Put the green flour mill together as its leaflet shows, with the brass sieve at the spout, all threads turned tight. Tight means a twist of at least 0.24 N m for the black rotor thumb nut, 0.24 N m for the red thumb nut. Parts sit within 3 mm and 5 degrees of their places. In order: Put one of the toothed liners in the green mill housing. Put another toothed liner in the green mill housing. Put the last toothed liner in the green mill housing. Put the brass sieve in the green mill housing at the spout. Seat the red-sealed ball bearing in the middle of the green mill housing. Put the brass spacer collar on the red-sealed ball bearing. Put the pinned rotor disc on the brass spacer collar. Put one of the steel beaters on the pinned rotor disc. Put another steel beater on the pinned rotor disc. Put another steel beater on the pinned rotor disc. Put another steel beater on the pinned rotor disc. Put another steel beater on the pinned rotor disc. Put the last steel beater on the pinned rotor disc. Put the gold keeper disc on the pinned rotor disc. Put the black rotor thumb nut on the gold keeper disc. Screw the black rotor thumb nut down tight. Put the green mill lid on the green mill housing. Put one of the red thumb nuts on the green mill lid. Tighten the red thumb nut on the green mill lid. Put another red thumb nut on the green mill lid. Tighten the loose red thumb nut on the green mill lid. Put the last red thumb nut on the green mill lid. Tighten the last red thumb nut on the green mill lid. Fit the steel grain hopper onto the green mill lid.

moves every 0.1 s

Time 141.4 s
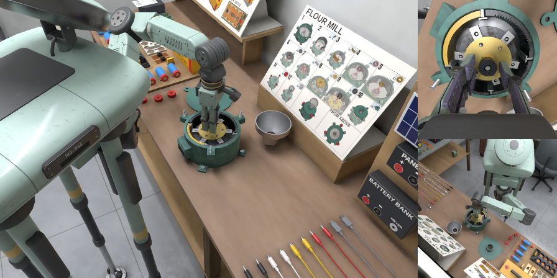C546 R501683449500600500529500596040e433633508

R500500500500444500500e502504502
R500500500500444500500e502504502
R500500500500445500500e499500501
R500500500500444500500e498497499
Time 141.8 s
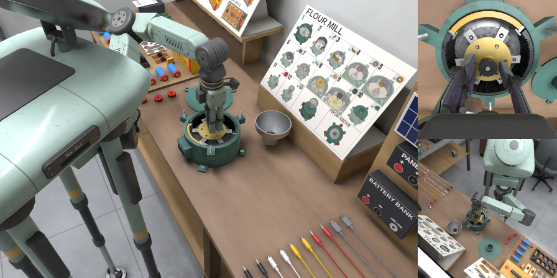C546 R501683449500600500449500586040e433634508

R500500500500445500500e499499500
R500500500500445500500e500501501
R500500500500444500500e499499500
R500500500500444500500e498497499
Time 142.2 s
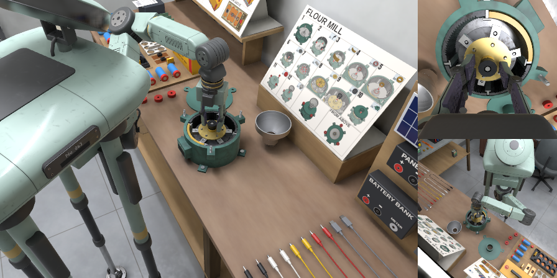C546 R501683449500600500402500522040e433633508

R500500500500449500460e500502501
R500500500500467500500e502504502
hold
R500500499500498500500
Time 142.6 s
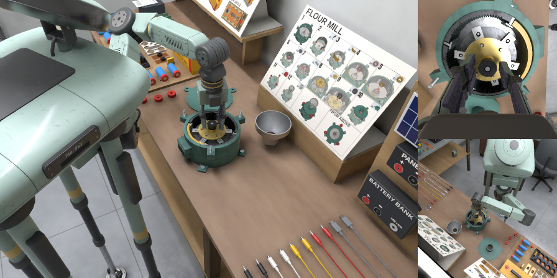C546 R501683449500600500402500483040e433634508

hold
R500500500
hold
hold
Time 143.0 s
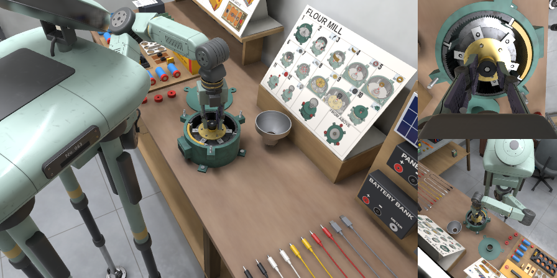C546 R500683449500600500402500482031e433633508

hold
hold
R500500500500504500500
R500500500500525500500
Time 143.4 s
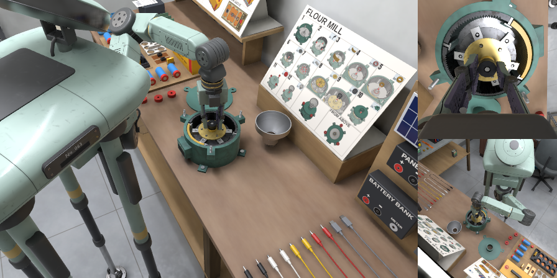C546 R500683449500600500401500489030e434634508

R500500500500547500500e517530511
R500500500500559500500e516527509
R501500500500561500500e506511504
R501500500500560500500e502505502
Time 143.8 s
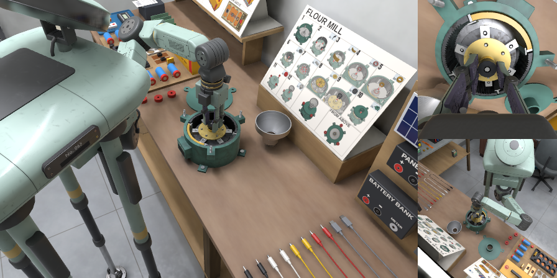C546 R500683449500600500427500568030e439643511

R501500500500559500500e501504502
R501500500500559500500e500500500
R501500500500560500500e498496499
R501500499500561500500e500499500
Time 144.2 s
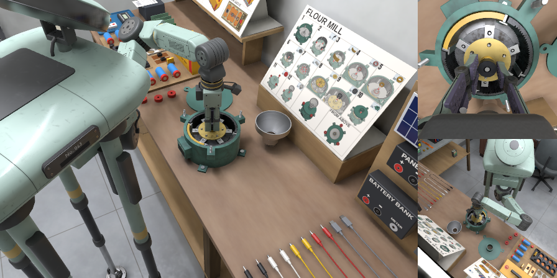C546 R500683449500600500506500600030e439643512

R501500499500560500500e501500500
R501500499500561500500e502501500
R501500499500559500500e501500500
R501500499500560500500e500499500
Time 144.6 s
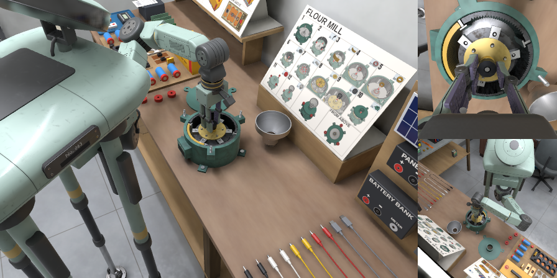C546 R500683449500600501582500558030e439643512

R501500498499561500500e499499500
R501500498499561500500e499499500
R500500498499560500500e499499500
R500500498500561500500e500501501
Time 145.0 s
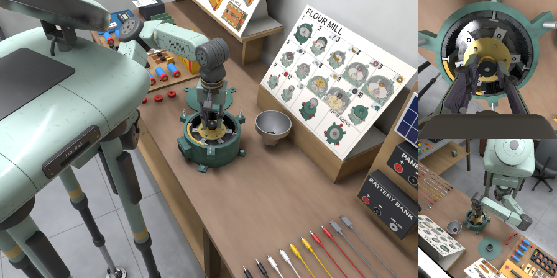C546 R501683449500600500596500472030e439643512

R500500498500560500500e501501500
R500500498500561500500e499499500
R500500499500560501500e499496499
R499500499500560501500e501502501
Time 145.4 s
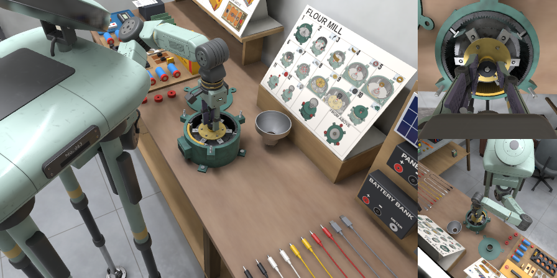C546 R501684449500600500539500408030e439643511

R499500499500561501500e503504501
R499500499500561500500e505507501
R499500499500556500500e505508502
R499500499500536500500
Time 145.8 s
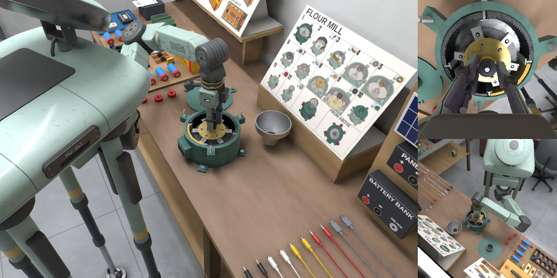C546 R501684449500600500457500410030e440646512

hold
hold
hold
R500500500500500500510
hold
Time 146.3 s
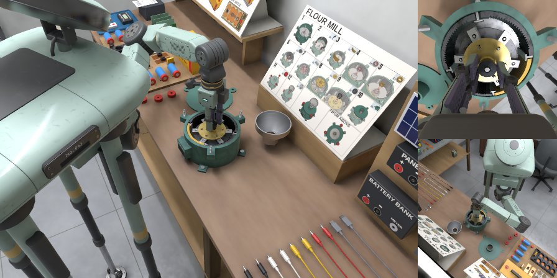C546 R501684449500600500453500412031e441647513

hold
hold
R500500500500487501500
R500500500500466501500e486476494
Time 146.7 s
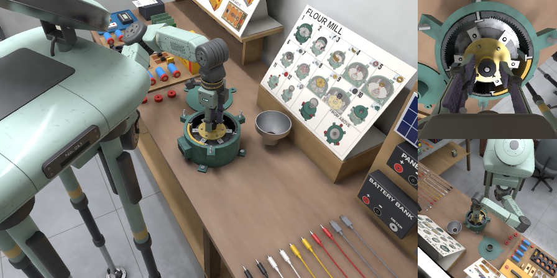C546 R501684449500600500459500409040e441646512

R499500500500450500500
R499500500500445499500
R500500500500445500500e489481493
R500500500500444500500e498495498
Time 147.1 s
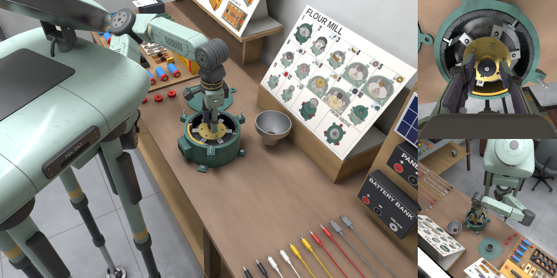C546 R500684449500600500535500406041e434634508

R501500500499444500500e500500500
R500500500499444500500e498498499
R500499500500444500500e498498500
R500500500500444500500e500501500
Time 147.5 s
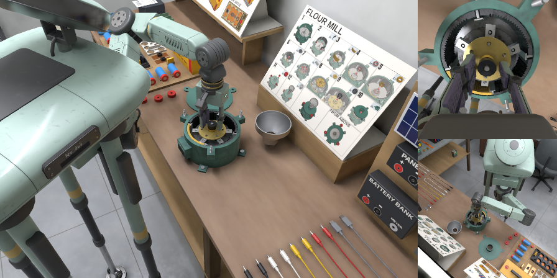C546 R501684449500600500593500464040e433633508

R500500500500445500500e500500500
R500500500500446500500e501503502
R500500500500445500500e500501501
R500500500500444500500e500500500
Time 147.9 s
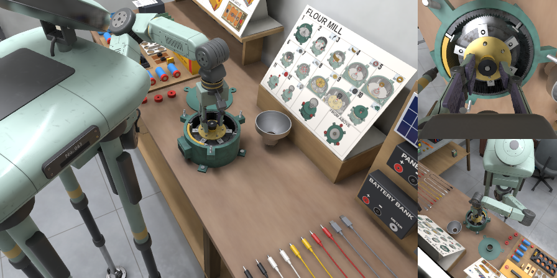C546 R501684449500600500590500544040e433634508

R500500500500445500500e500501500
R500500500500444500500e500500500
R500500500500444500500e498497499
R500500500500444500500e498498500
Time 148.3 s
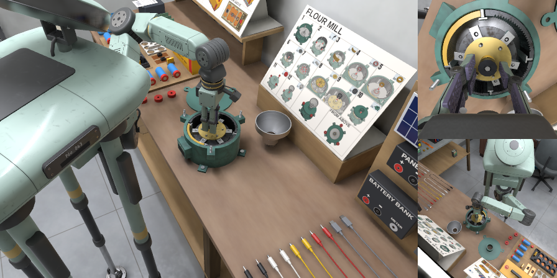C546 R501684449500600500530500596040e433633508

R500500500500444500500e500500500
R500500500500444500500e502504502
R500500500500443500500e502504502
R500500500500444500500e499499500
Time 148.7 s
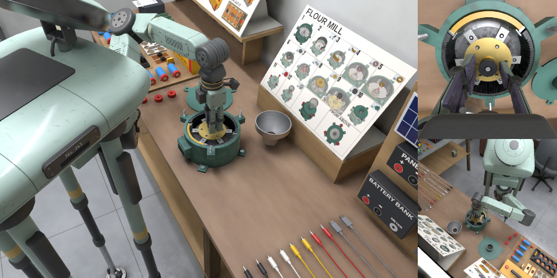C546 R501684449500600500449500586040e433634508

R500500500500444500500e499498499
R500500500500444500500e500500500
R500500500500444500500e500500500
R500500500500445500500e497495498
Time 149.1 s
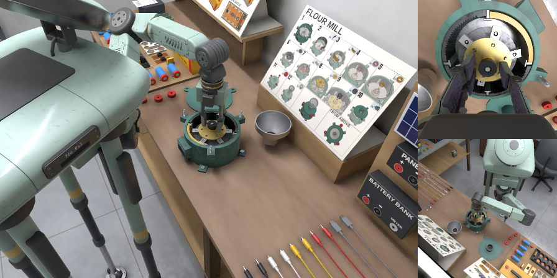C546 R501684449500600500402500520040e433633508

R500500500500457500460
R500500500500478500500
hold
R500500500
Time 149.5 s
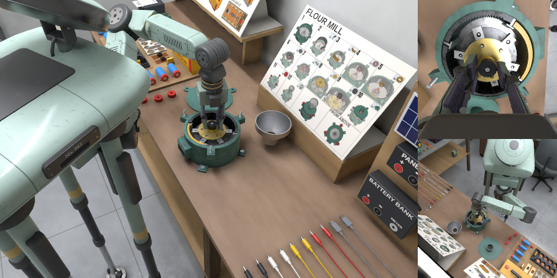C546 R500684449500600500402500481031e431630506

hold
hold
R500500500500513500500e506512506
R500500500500537500500
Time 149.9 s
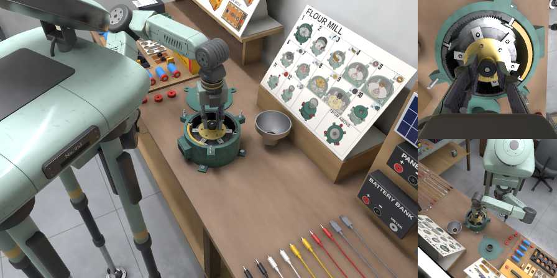C546 R500684449500600500401500488031e432632507

R500500500500554500500
R500500500500560500500
R501500500500561500500e510518506
R501500500500560500500e503504501
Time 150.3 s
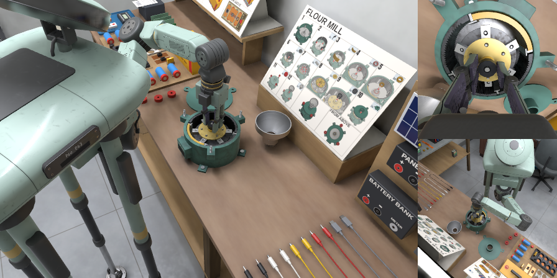C546 R500684449500600500419500558031e439643511

R501500500500559500500e500501501
R501500500500559500500e499499500
R501500499500560500500e498496499
R501500499500562500500e502501500
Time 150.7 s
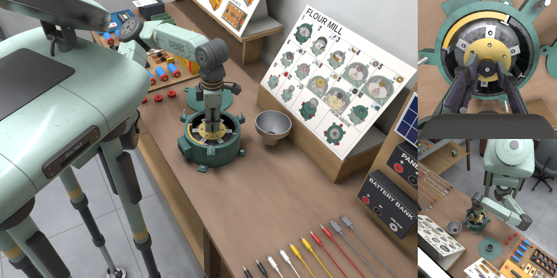C546 R500684449500600500505500600031e439643511

R501500499500561500500e502503501
R501500499500560500500e501500500
R501500499500559500500e497496500
R501500499500559500500e500499500
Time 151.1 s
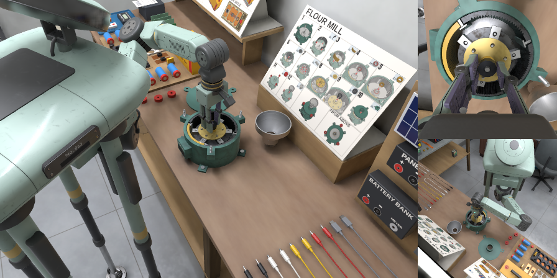C546 R500684449500600501581500558031e439643512

R501500499499560500500e501503501
R500500499499561500500e500501500
R500500499500559500500e499498499
R500500499500560500500e500499499
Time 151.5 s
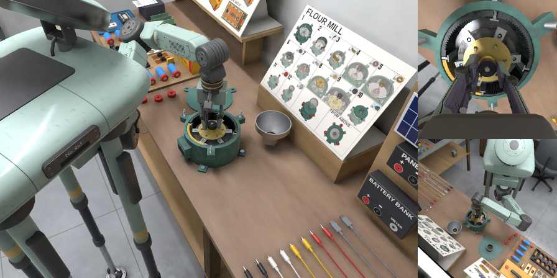C546 R501684449500600500596500473030e439644512

R500500499500560500500e499499500
R500500499500560500500e499498500
R501500499500562500500e502502501
R500500500500563501500e503502500
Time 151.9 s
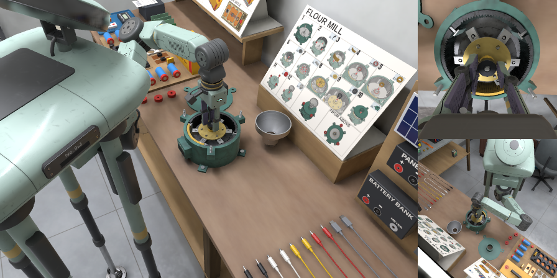C546 R500684449500600500540500408031e439644512

R500500500500561500500e500499499
R500500499500562500500e505508502
R500500500501548500500
R501500499500525500500
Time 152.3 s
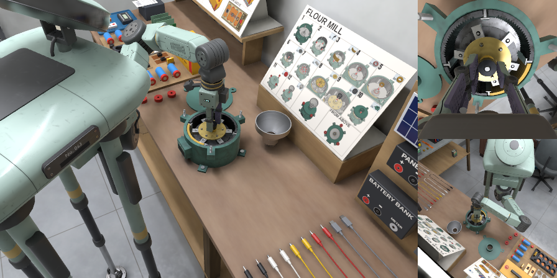C546 R500684449500600500466500406031e441647512

hold
hold
R500500500500514500500
R500500500500525500500
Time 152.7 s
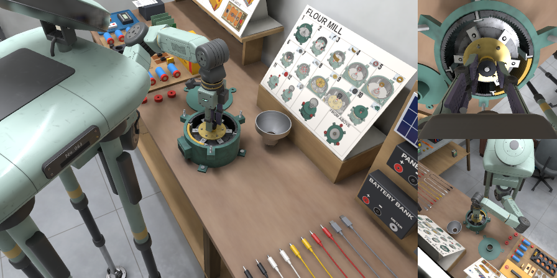C546 R500684449500600500448500414031e443649513

R500500500500520500500
hold
hold
hold
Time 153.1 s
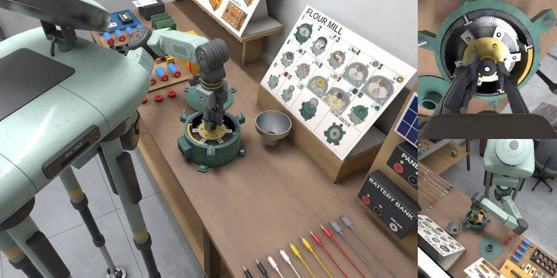C546 R500684449500600500435500424030e445653513

R501500499500500500510
hold
hold
hold
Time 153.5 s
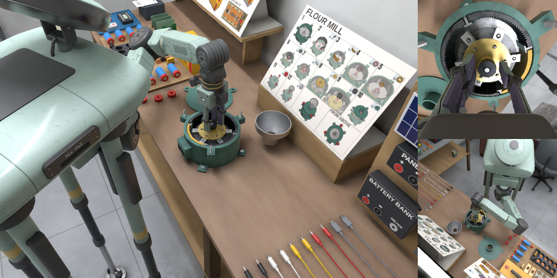C546 R501684449500600500435500424041e445652513

hold
hold
R500500500500488500500
R500500500500465500500e484477497
R499500500500449500500
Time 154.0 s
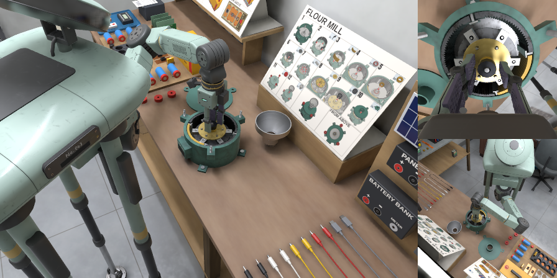C546 R501684449500600500453500412041e442648513

R499500501500443499500
R500500500499444499500e478468490
R501500500499444500500e485476492
R500499500500443500500e492486495
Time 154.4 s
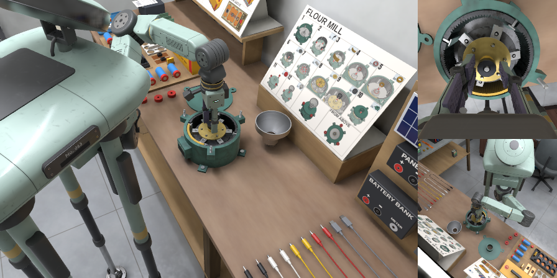C546 R501684449500600500535500406041e434635509

R500500501500443500500e496495498
R500500500500443500500e499499500
R500500500499442500500e500502501
R500500500500456499460e500502501
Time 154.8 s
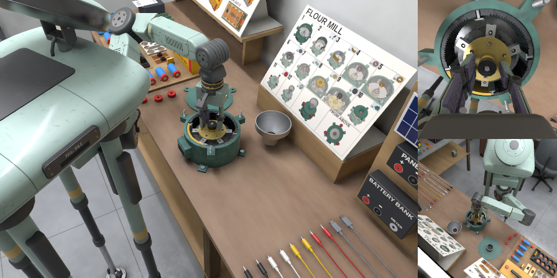C546 R501684449500600500594500465041e433634508

R500500500500479500500
R500500500500494500500
hold
R500500500
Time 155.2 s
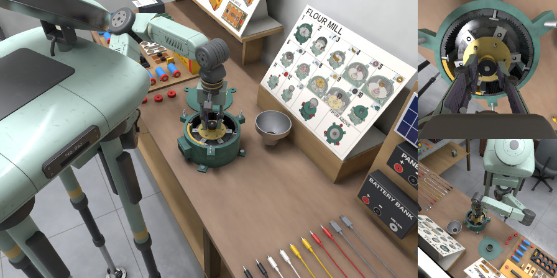C546 R501684449500600500599500484031e433634508

hold
R500500500500514500500
R500500500500537500500
R500500500500554500500e517529510
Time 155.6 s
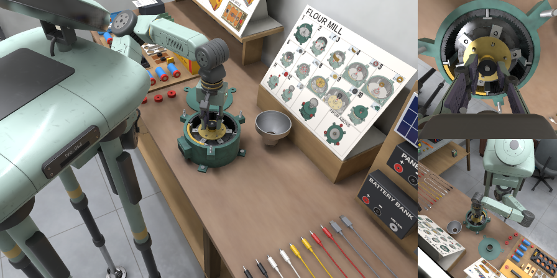C546 R500684449500600500592500461031e436638510

R500500500500560500500e511519506
R500500500500559499500e503507502
R501500500500560499500e499500500
R500500500500560500500e502502500
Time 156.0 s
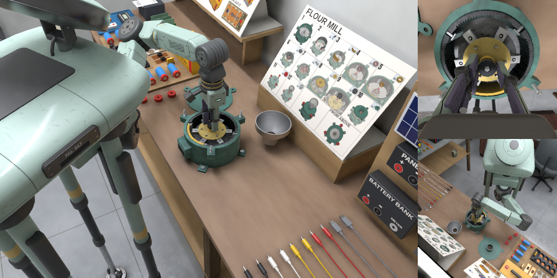C546 R500684449500600500530500404031e438643512

R500500499501560500500e504504501
R500500500500546499500e503508502
R500500500499524500500
R500500499499507500500
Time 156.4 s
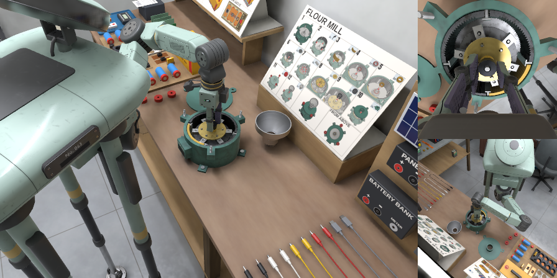C546 R500684449500600500467500406031e440645512

R500500499
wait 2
R500500500500501500500
R500500500500502500500
hold
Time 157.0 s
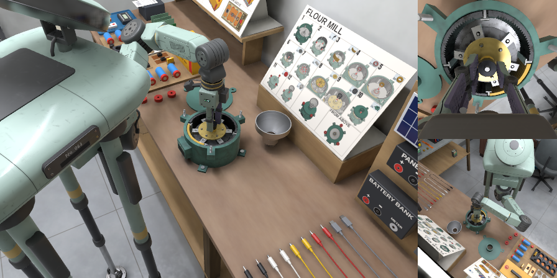C546 R500684449500600500465500406030e440645512

R500500499500502500500
R500500499500503500500
hold
hold
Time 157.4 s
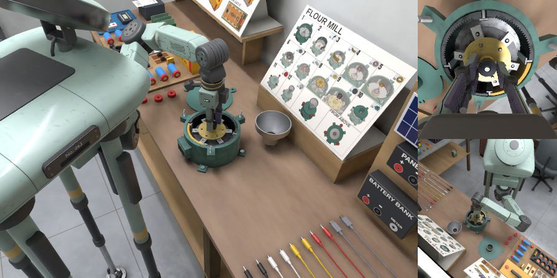C546 R500684449500600500463500407030e440645512

R500500500500501500510
hold
hold
hold
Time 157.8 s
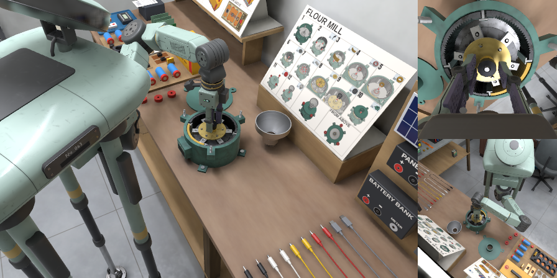C546 R500684449500600500463500407040e440646512

R500499500
R500491500
R500484501500500500529
R500483507500498500500
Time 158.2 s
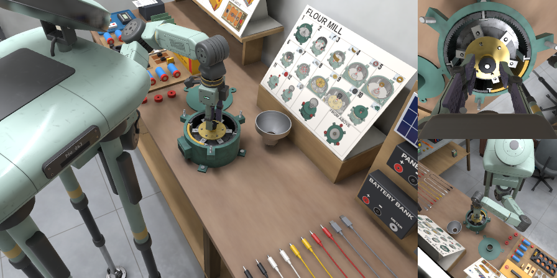C546 R500680449500600500463500407041e440644512

R500487517500495500500
R498497534500489500500e473503502
R498506548500482500500e456496499
R498511559500477500500e452497497
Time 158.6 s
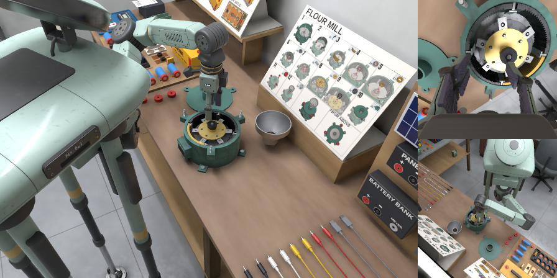C546 R500678462500600500478500402068e429644512

R498512563500474500500e459503497
R498512565500471500500
R497512564501471500500
R497512563501473500500
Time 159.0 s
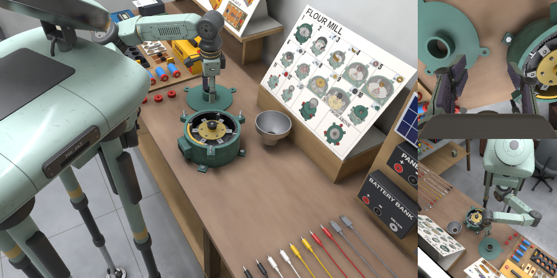C546 R499683490499600499519499402070e415646511

R498512561501475500500
R499512552501480500500
R499512540502486499500
R500514524502492499500
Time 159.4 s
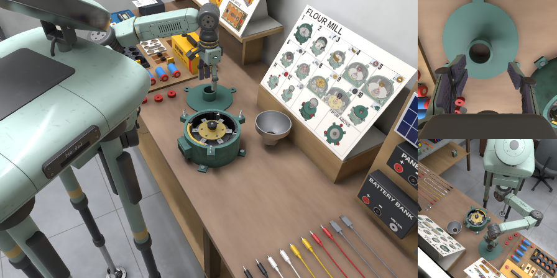C546 R498689512500600499546499411070e411649511

R500514510
R500510502
hold
hold
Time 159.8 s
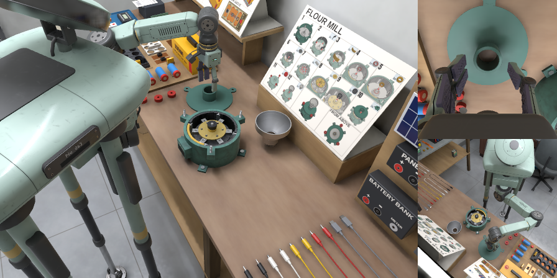C546 R498693514500600500549500413070e410651511

R501500500
R501501500
R501506500500501500500
R501512500500502501500
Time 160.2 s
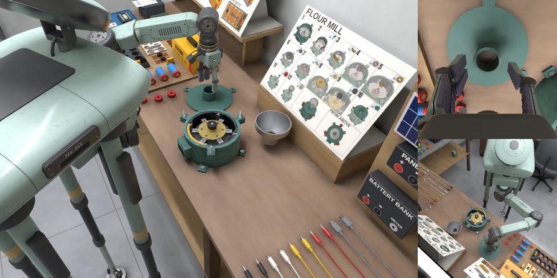C546 R498694514500600500548500412070e410652511

R501518500500502501500
R500522500500501500500
R500520500
R500516500500500500460
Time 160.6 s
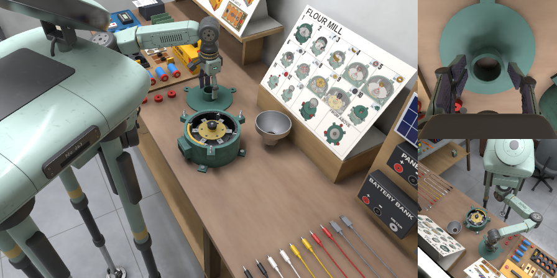C546 R499702514500600500547500412070e410656512

R500509500500500500460
R500503500500500500460
R500500500500500500460
R500500500500500500460
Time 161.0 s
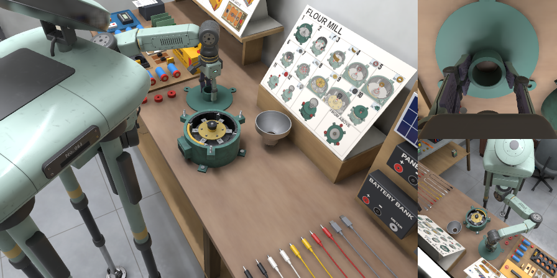C546 R499704514500600500546500411055e410657512

R500500500500500500490
R500498500500500500490
R500493500500500500490
R500483499
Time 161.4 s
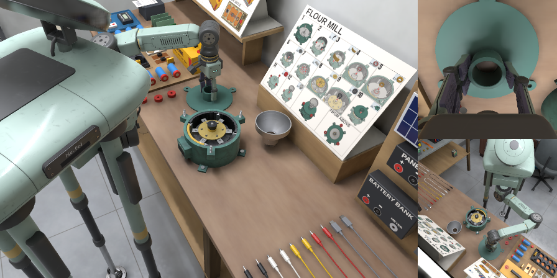C546 R499704514499600500546500411055e410657512

R499468494
R499455488
R498448480
R497447474
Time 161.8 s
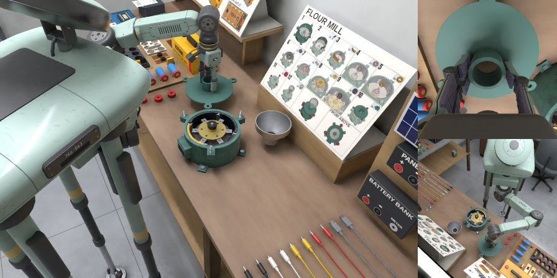C546 R498687510500600500547500412055e411648511

R497451467
R496457462500500500500e503472491
R496467454e502474491
R495478448e502479492
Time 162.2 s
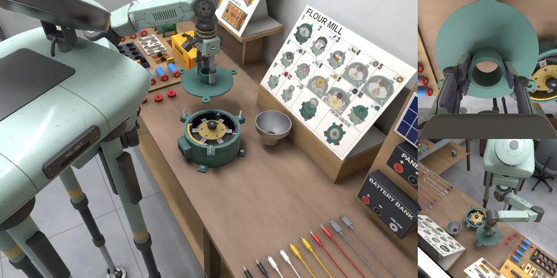C546 R496669493500600501547500412055e412637507

R494488443e504482493
R494495444e505484494
R495501447e507486495
R496504456e507489496
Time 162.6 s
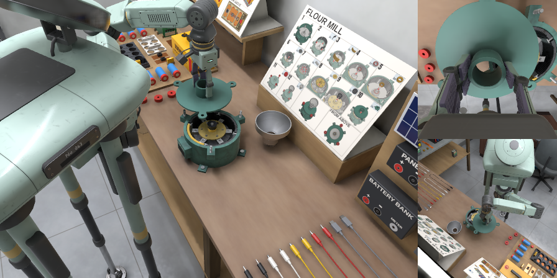C546 R494667470500600501547501412055e414629504

R497509473e504496499
R499512489e501502502
R500508497e500504503
R500502499e500501501
